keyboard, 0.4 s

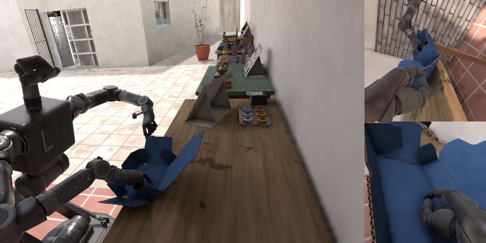R -242 662 776, 11 99 8, 84 -14 53, 0, tips 32 77 95, 28 110 121, 6 40 64, -10 37 58, -22 37 55. L -200 603 1139, 48 81 -35, 25 26 93, 0, tips 33 -78 94, 30 -109 121, 5 -40 64, -10 -38 59, -22 -38 54. Base. Camera 664, -3 42 91, 100 8 0

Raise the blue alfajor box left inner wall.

L> d1 r33 s61 k4 e1 j5 index -1 0 1
